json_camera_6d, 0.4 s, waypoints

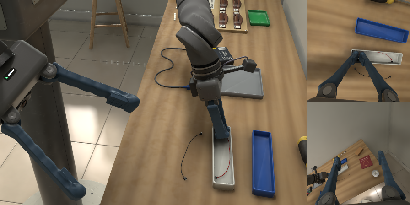R -63 53 459, 82 56 13, -43 75 -51, 124. L 166 70 875, 28 84 47, -19 53 -83, 4. Camera 607, 0 -80 -60
{"right": {"position": [-0.063, 0.053, 0.459], "rotation": [0.379, -0.363, -0.851, -0.427, 0.747, -0.509], "gripper": 0.124}, "left": {"position": [0.166, 0.070, 0.875], "rotation": [0.940, -0.145, -0.309, -0.191, 0.525, -0.829], "gripper": 0.004}}

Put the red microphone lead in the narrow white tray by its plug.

{"right": {"position": [-0.063, 0.053, 0.459], "rotation": [0.379, -0.363, -0.851, -0.427, 0.747, -0.509], "gripper": 0.124}, "left": {"position": [0.166, 0.070, 0.875], "rotation": [0.940, -0.146, -0.309, -0.191, 0.525, -0.829], "gripper": 0.010}}
